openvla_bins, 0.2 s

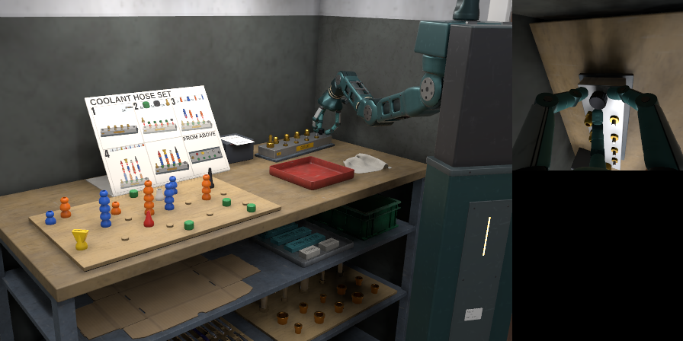R 258 -165 2099, -27 86 43, 14 48 -87, 35, tips 0 -26 153, 22 13 152, -22 13 152. Base. Camera 548, 2 -95 -31

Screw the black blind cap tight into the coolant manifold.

127 129 127 128 130 130 52 128 131 128 126 127 128 130 127 128 128 128 128
